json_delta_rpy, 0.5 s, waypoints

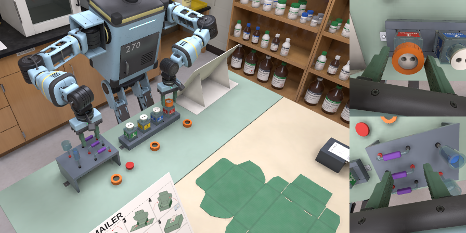R 426 -539 206, 0 -1 -100, -2 -100 1, 50. L 381 -61 116, 0 0 -100, -21 -98 0, 58. Base. Camera 1244 -887 1044, -53 54 -65, 70 71 2

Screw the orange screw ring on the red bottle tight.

{"right": {"position": {"x": -0.5, "y": 0.0, "z": -0.3}, "rotation": {"roll": 0.4, "pitch": 0.2, "yaw": 0.0}}, "left": {"position": {"x": -0.3, "y": -0.3, "z": 0.4}, "rotation": {"roll": 0.0, "pitch": 0.0, "yaw": 63.2}}, "base": {"forward": 0.5, "left": 0.4, "turn_left": 0.0}}
